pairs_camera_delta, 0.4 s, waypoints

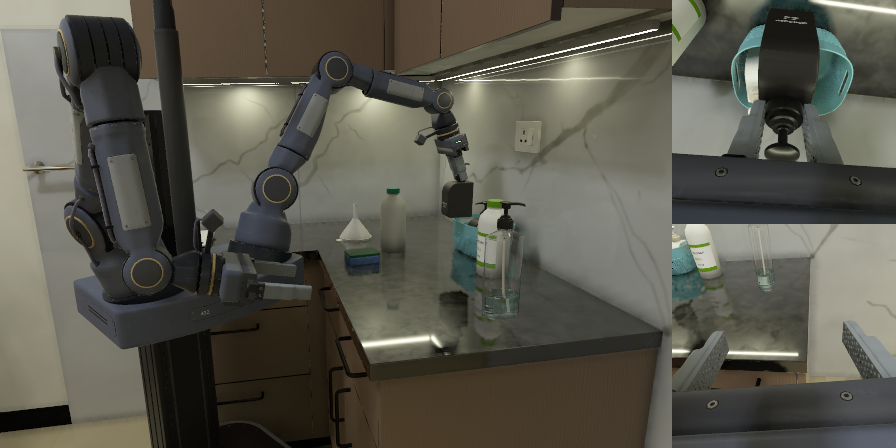R -66 93 733, 94 12 33, 30 21 -93, 101. L 363 -143 1312, 35 89 27, -19 -22 96, 32. Base. Camera 411, -3 -97 -22

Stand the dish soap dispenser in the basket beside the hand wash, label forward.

R: position x=-1 y=+0 z=+0 rotation rx=+0.3 ry=-0.3 rz=-0.1 | L: position x=+4 y=-1 z=+6 rotation rx=-0.1 ry=-2.5 rz=-0.9 grip=-32 | base forward=+0 left=+0 turn_left=+0.0
